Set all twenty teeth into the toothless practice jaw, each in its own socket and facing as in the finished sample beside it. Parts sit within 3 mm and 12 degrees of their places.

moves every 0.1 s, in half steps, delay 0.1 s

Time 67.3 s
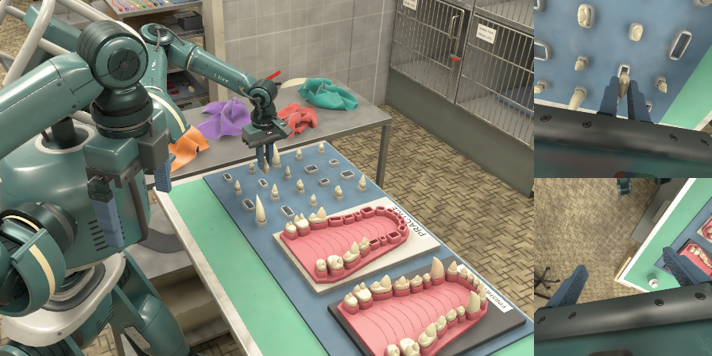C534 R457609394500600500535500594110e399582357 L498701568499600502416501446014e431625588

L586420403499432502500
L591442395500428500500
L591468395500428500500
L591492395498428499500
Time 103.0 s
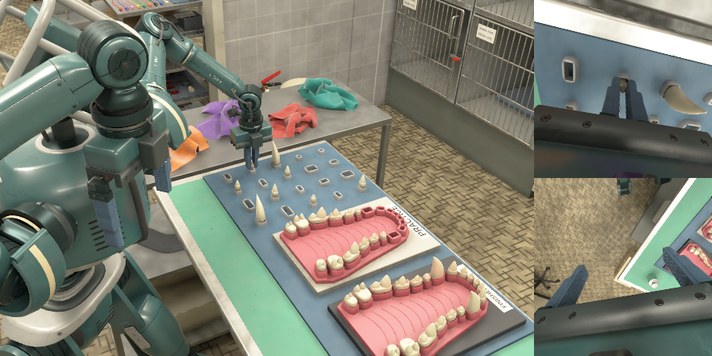C534 R457609394500600500535500594110e399582357 L485718589498600501590502544010e427617586

L501476498
L502452497500504500500e476490493
L509434494500510500500
L529442481500528500500
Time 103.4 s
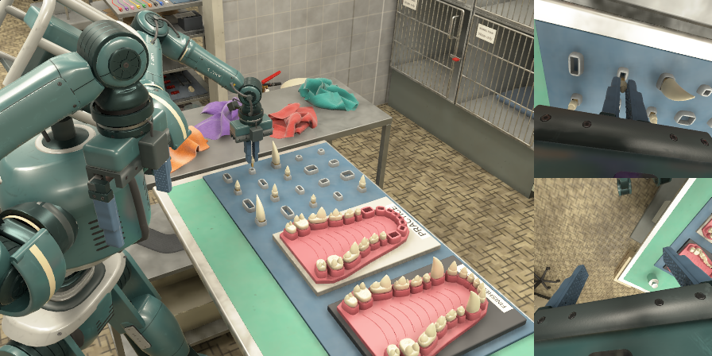C534 R457609394500600500535500594110e399582357 L486709589498600501591501541010e423615584

L550464464500548500500
L569486450500566500500
L579498442498578499500
L584502438498582499500e570546518
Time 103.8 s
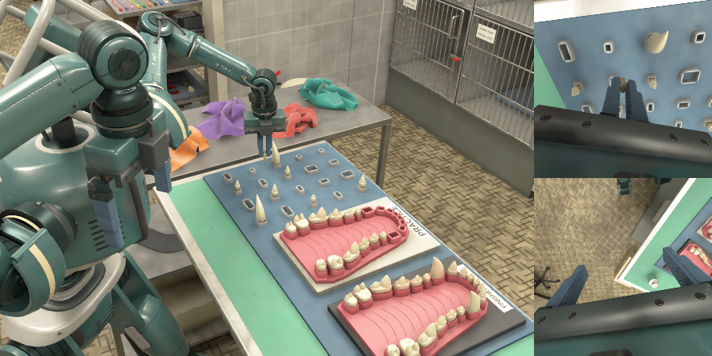C534 R457609394500600500535500594110e399582357 L499704579498600501600502498010e432619586

L584500438499582497500e576550512
L583500437499582497500e577554508
L583500437501584498500
L583500437501584498500
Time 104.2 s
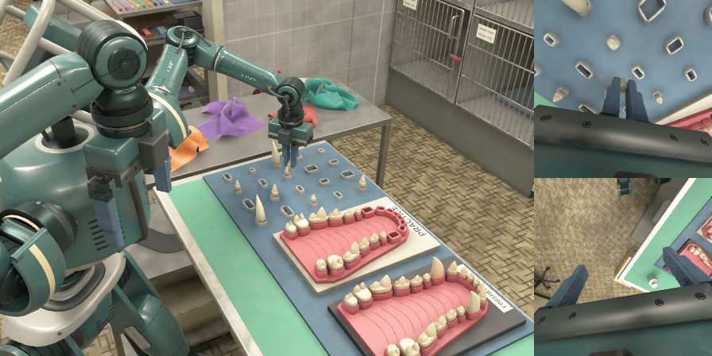C534 R457609394500600500535500594110e399582357 L517705566499600501581501441010e449630588

L581502439500582500500
L581500439498582499500
L580500438498584499500
L580500438501584498500
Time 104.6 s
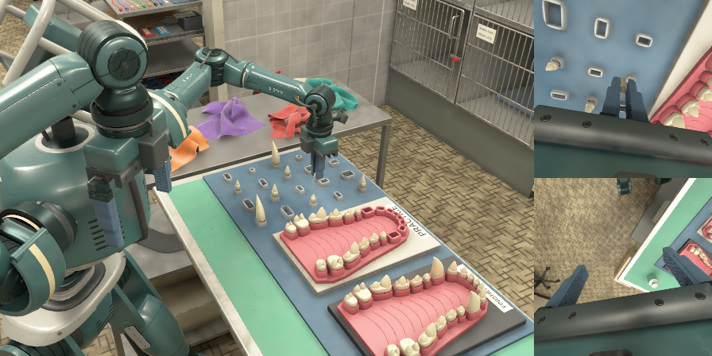C534 R457609394500600500535500594110e399582357 L534705553499600500533501405010e467642584

L581500439501584498500
L580500440501584498500
L580500440500582500500
L582500442500582500500
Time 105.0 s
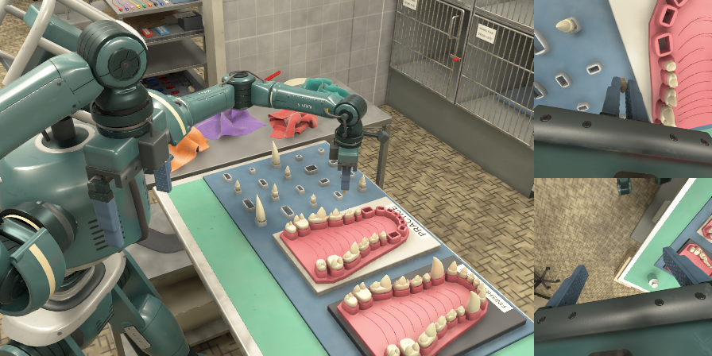C534 R457609394500600500535500594110e399582357 L551705540498600500473500404010e484654572

L582500442501584498500
L581502443501584498500
L580500445501584498500
L576500450501578498500
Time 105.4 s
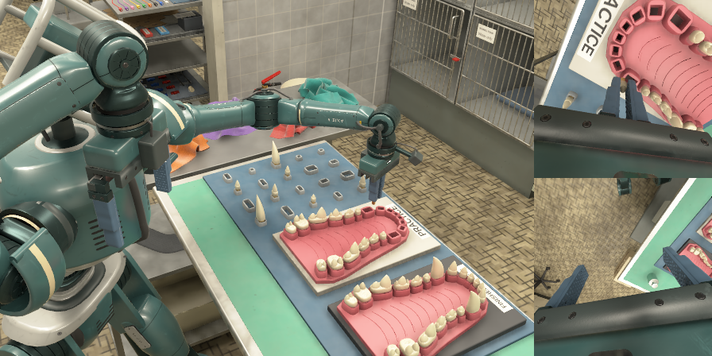C534 R457609394500600500535500594110e399582357 L568705528498600501423499436010e500657554

L569502454501568498500
L546506471501546498500
L526510486501524498500
L511508498499510497500
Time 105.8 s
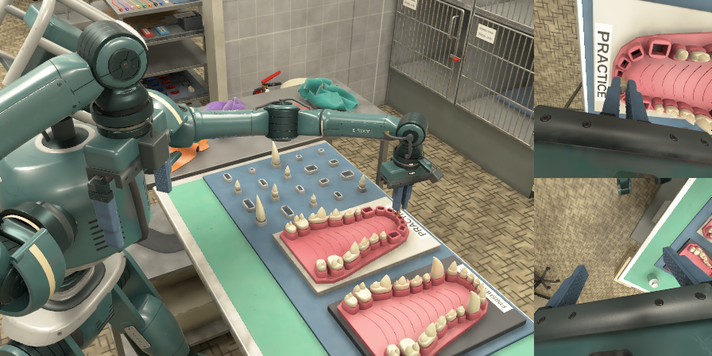C534 R457609394500600500535500594110e399582357 L578707521498600502406499467010e507655540

hold
hold
hold
L500506500
L500510500
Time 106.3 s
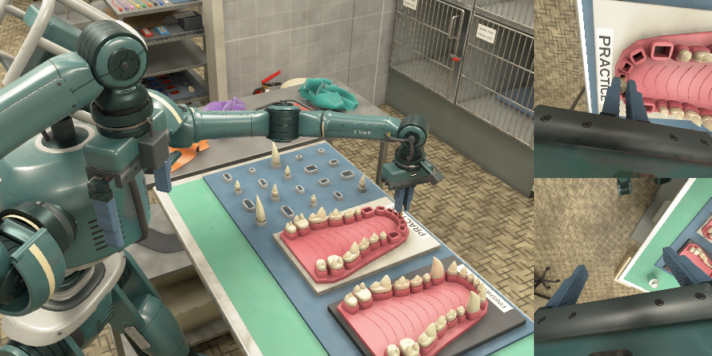C534 R457609394500600500535500594110e399582357 L579707521499600501405499469010e507655540

L500516500
L500520500
L500522500
L500520500
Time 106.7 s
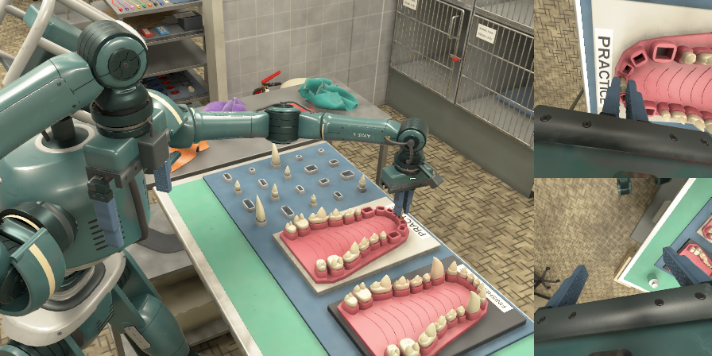C534 R457609394500600500535500594110e399582357 L579710521499600501405499469010e507657540

L500512500
hold
L500502500
hold
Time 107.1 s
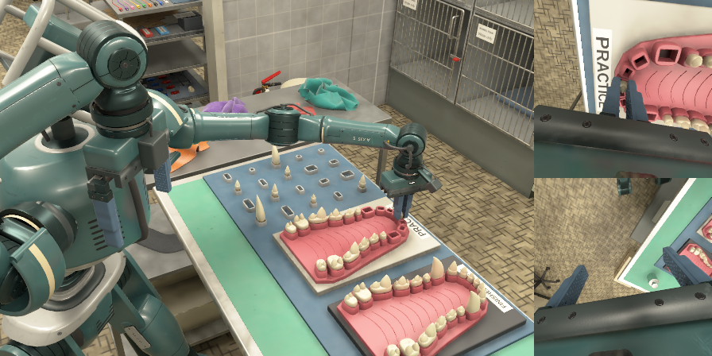C534 R457609394500600500535500594110e399582357 L579712521499600501405499469010e507658540

L500502500500498500510
L500502500500500500507
hold
hold
L500496500
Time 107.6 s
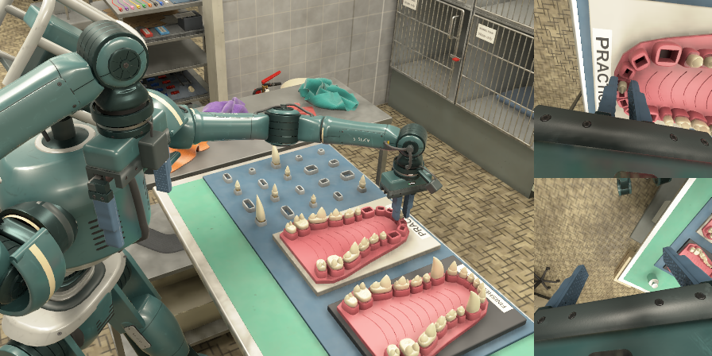C534 R457609394500600500535500594110e399582357 L579713521499600501405499469017e507658540

L500488500
L500474500500498500511
L493452503
L482436509
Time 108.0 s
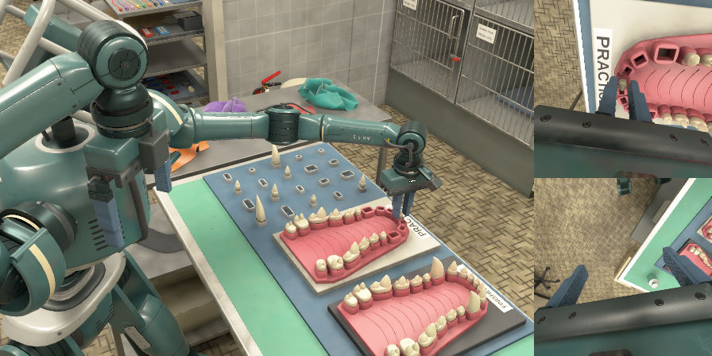C534 R457609394500600500535500594110e399582357 L579709521499600501405499468024e507656541

L450450529500496500500
L419474547500494500500
L393492561501492503500
L379500566499492502500
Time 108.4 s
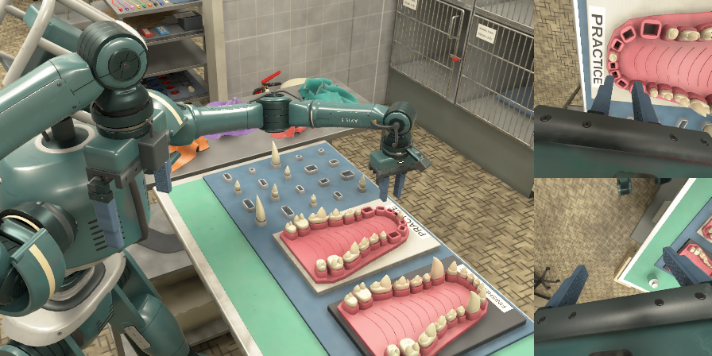C534 R457609394500600500535500594110e399582357 L566700528500600502406500465028e496655560

L371508568499490502500
L374518567499490502500
L381544563501490503500
L396564556499492502500
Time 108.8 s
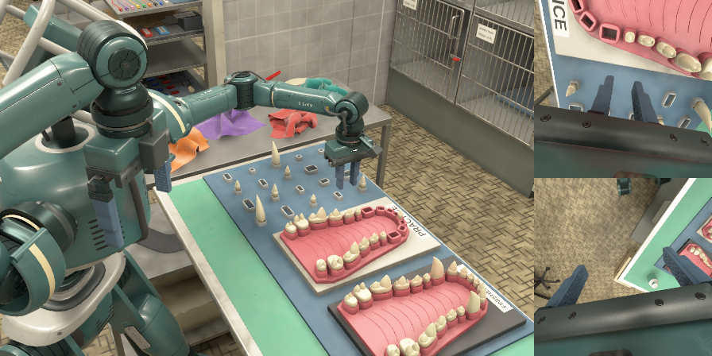C534 R457609394500600500535500594110e399582357 L541702542500600502409501459028e473647580

L427560538499494502500
L460540521
L484520509
hold
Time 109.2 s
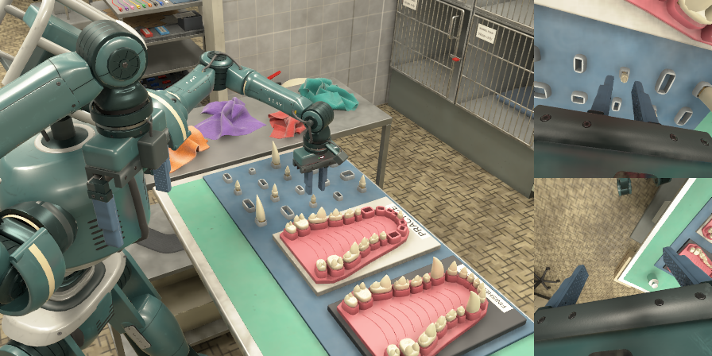C534 R457609394500600500535500594110e399582357 L527713549499600502410500456028e464641585

hold
hold
L501510498
L501522498
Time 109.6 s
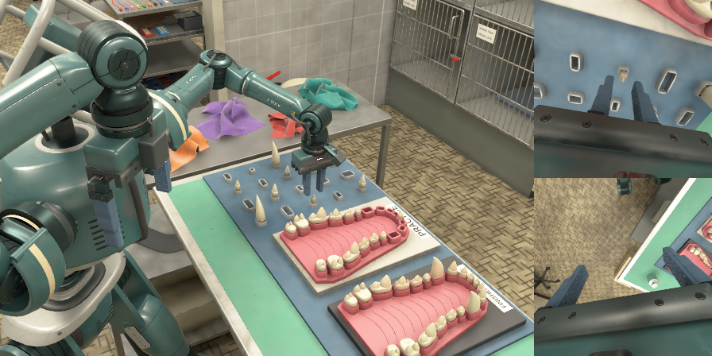C534 R457609394500600500535500594110e399582357 L527714549499600502410500456028e464641585

L500528500
L502524501
L500516500
L500508500500500500472
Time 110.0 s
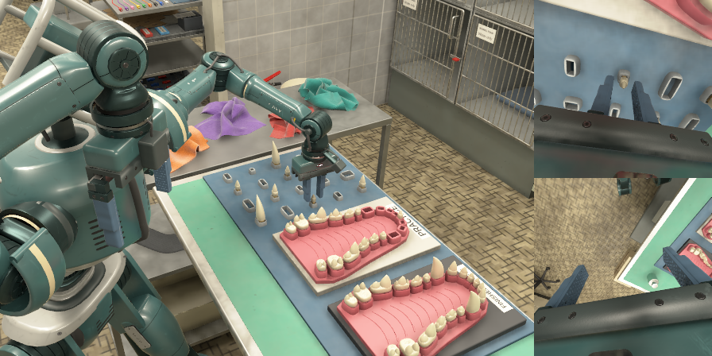C534 R457609394500600500535500594110e399582357 L527718549499600502410500456028e465642584

hold
hold
hold
hold
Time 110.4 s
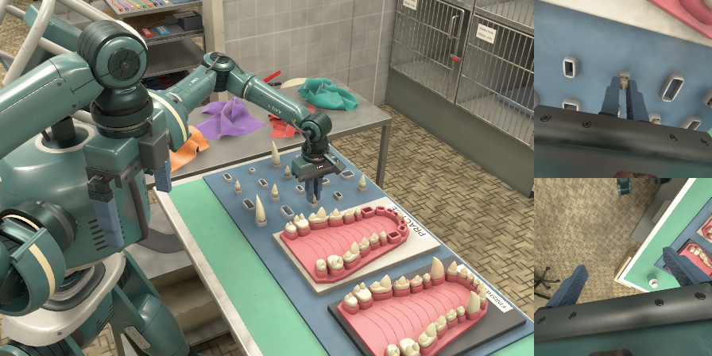C534 R457609394500600500535500594110e399582357 L527719549499600502410500456010e466642584

hold
L500498500
L500488500
L500474500
L504450498
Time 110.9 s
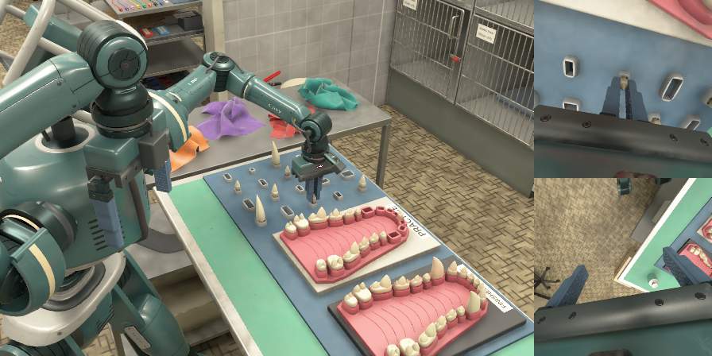C534 R457609394500600500535500594110e399582357 L527717549499600502410500456010e465642585

L512430493500498500500
L539436481500496500500
L570458467500494500500
L600482454502492501500e593558447
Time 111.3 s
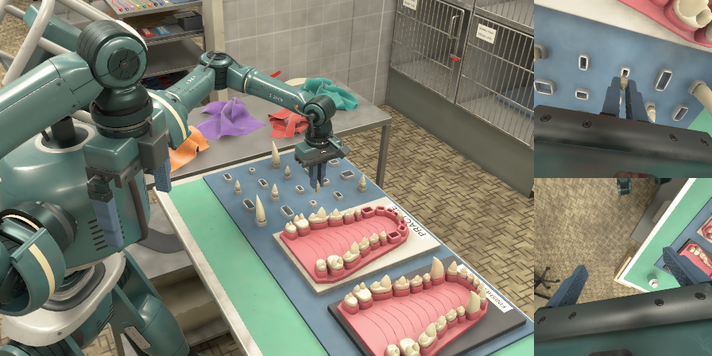C534 R457609394500600500535500594110e399582357 L533705546499600501411500454010e471646582

L619494444502490501500e607552425
L626498440501490498500e610544407
L626502440501490498500
L619504444501492498500
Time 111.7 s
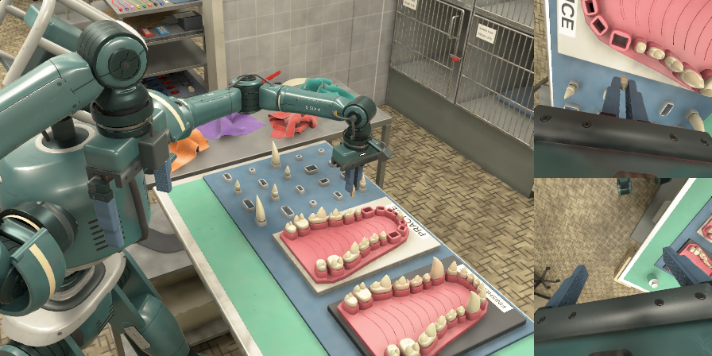C534 R457609394500600500535500594110e399582357 L557703535498600501415499448010e493655563

L604506452502492497500
L571514468
L540520483
L515516496501498498500
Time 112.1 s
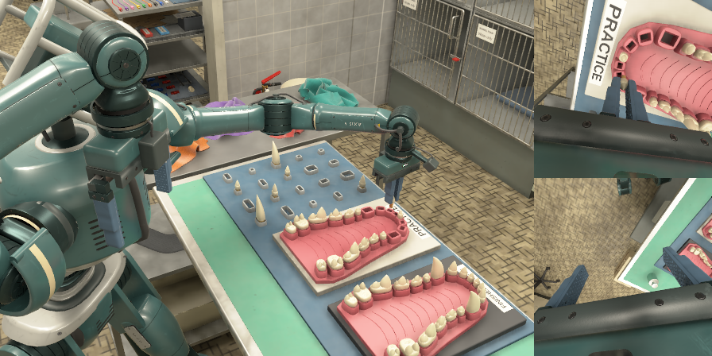C534 R457609394500600500535500594110e399582357 L575705526498600502417499444010e505656545

L506508499
hold
hold
L499504502498500499500
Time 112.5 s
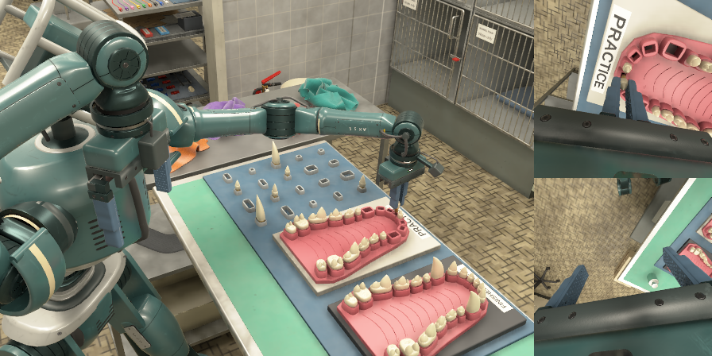C534 R457609394500600500535500594110e399582357 L576707526499600502418500443010e505656545

L499510502
L501516503
L502520501499502502500
L500522500
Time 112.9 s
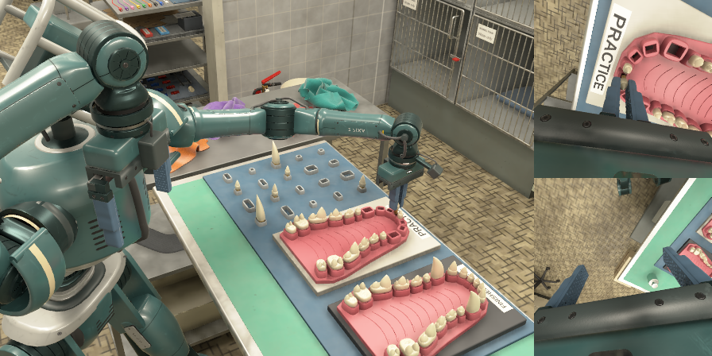C534 R457609394500600500535500594110e399582357 L576709526499600501418500443010e505657545

L500520500500500500500
L500512500
hold
hold
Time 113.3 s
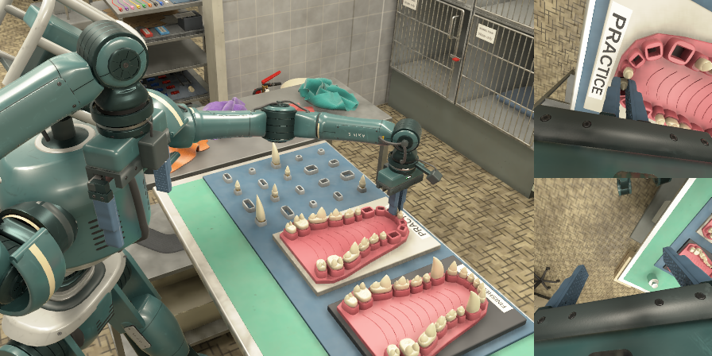C534 R457609394500600500535500594110e399582357 L576712526499600501417500444010e505658545

hold
L500502500500500500510
L500502500500500500507
hold
hold
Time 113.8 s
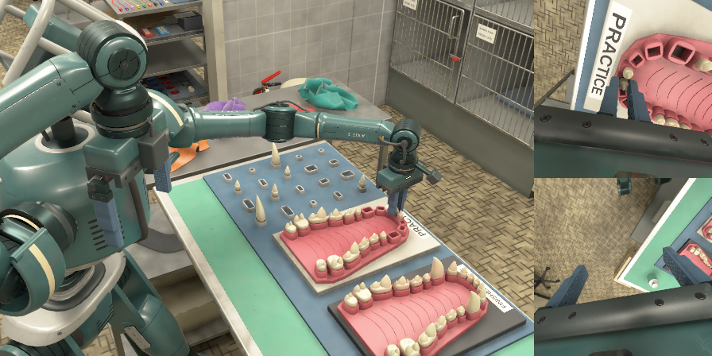C534 R457609394500600500535500594110e399582357 L576713526499600501417500444017e505658545

L500494500
L500482500
L496462502
L491442506
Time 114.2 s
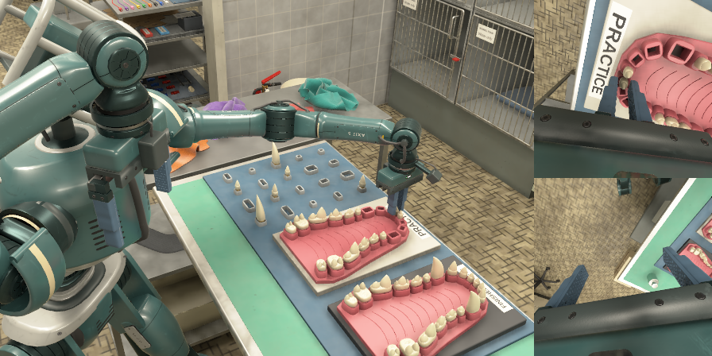C534 R457609394500600500535500594110e399582357 L576710526499600501417500444017e505657545

L473442523500502500512
L447462547500504500500
L420484569499504502500
L404494583499506502500
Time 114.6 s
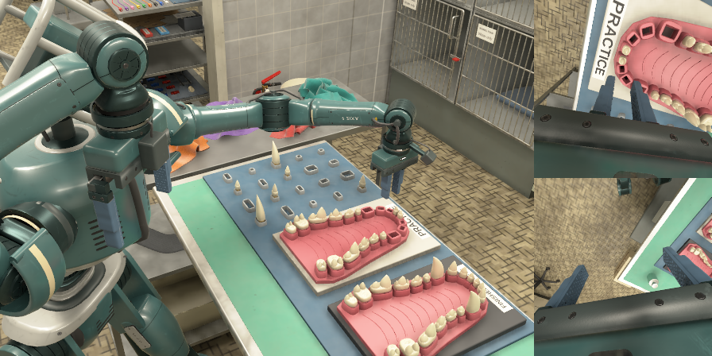C534 R457609394500600500535500594110e399582357 L569700533499600501416500445029e497654559

L395498589500506500500
L391500591500506500500
L391502591499506502500
L391502591499508502500
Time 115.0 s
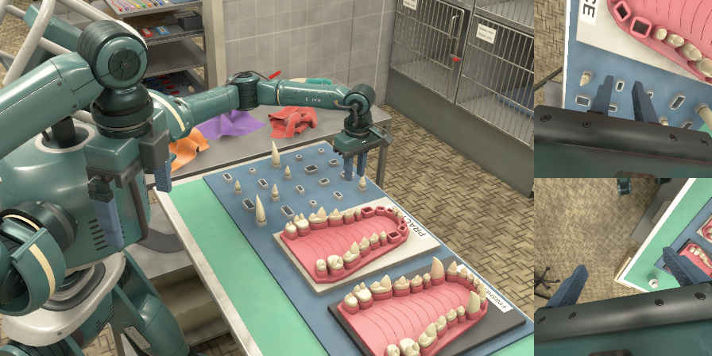C534 R457609394500600500535500594110e399582357 L547700551500600501414501449029e474647580

L391504591501508503500
L393512590501506503500e387428536
L399530587499506502500e397436521
L406556579e414450510
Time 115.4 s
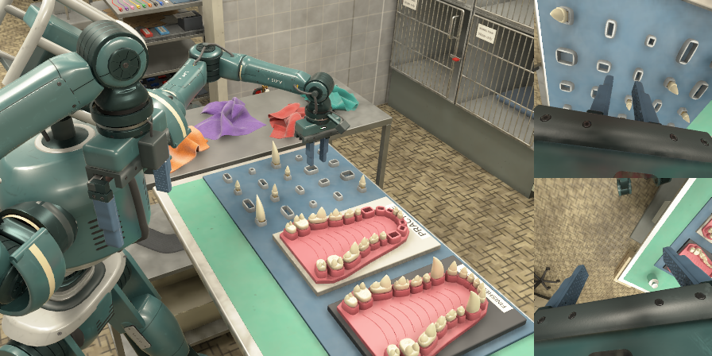C534 R457609394500600500535500594110e399582357 L524701570499600502412500453029e451632588

L427562562500504500500e443466503
L456548538e473488501
L481526518e490496501
L494510506
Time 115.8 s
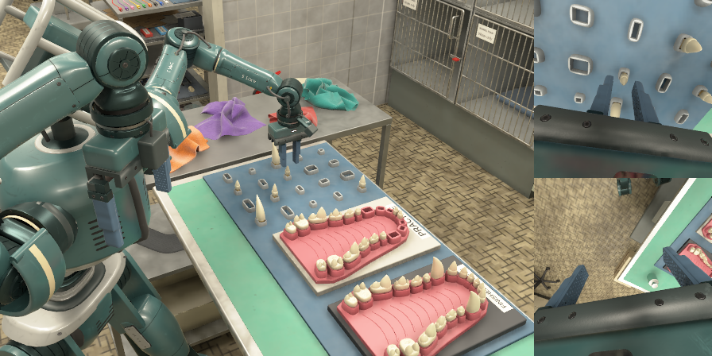C534 R457609394500600500535500594110e399582357 L511712581499600501410500456029e443628589

L499502502
hold
hold
L500512500
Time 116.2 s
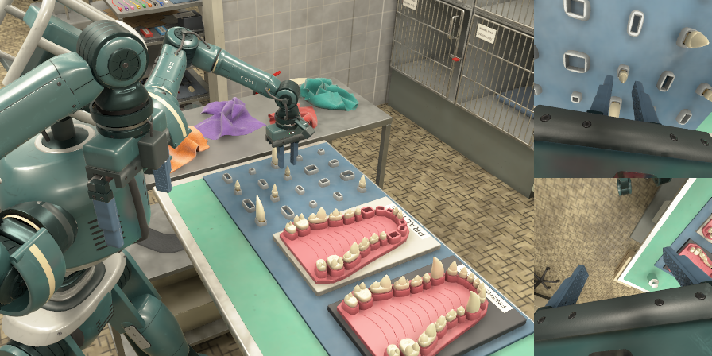C534 R457609394500600500535500594110e399582357 L511713582499600501410500456029e443628589

L500524500502500501500
L500528500
L500524500
L502514501
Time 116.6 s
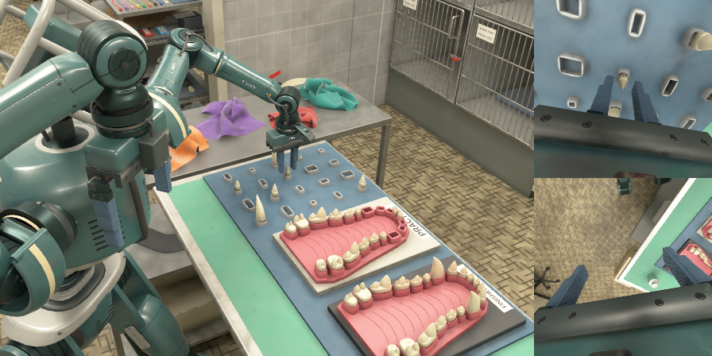C534 R457609394500600500535500594110e399582357 L511718582499600502410500456029e445629588

L500508500500500500471
hold
hold
hold
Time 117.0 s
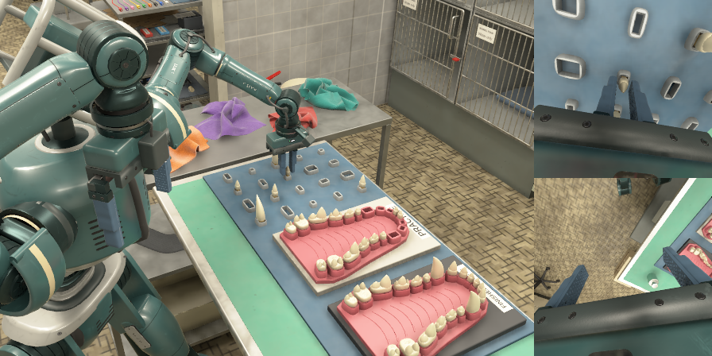C534 R457609394500600500535500594110e399582357 L511719582499600502410500456012e445629588

hold
hold
L502498501
L502490501
L501476498
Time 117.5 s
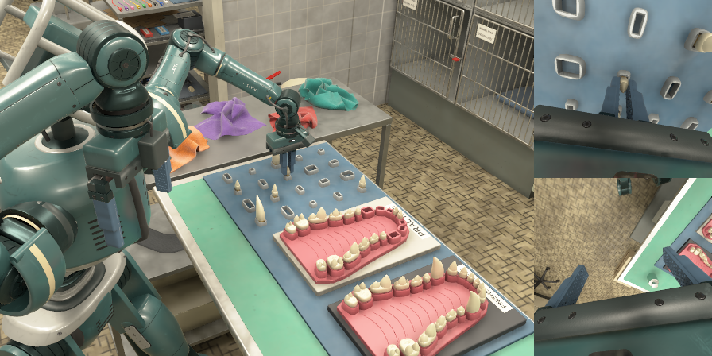C534 R457609394500600500535500594110e399582357 L511718582499600502410500456011e445629588

L502450497500496500500
L508426491500490500500
L524412475500472500500
L543412457499452502500
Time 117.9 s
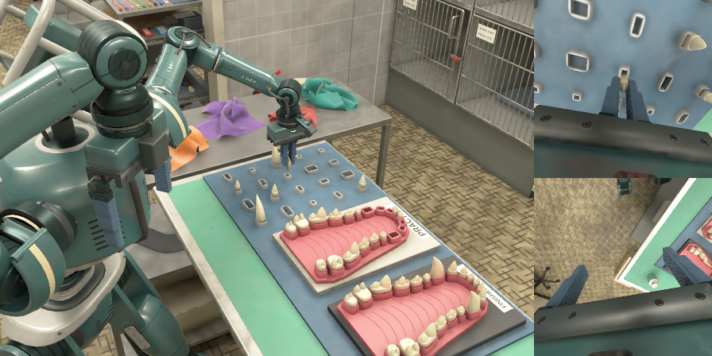C534 R457609394500600500535500594110e399582357 L512706580499600502413500451011e443627588

L559422441497434501500
L570436431498422499500
L574460429500418500500
L575484427500416500500
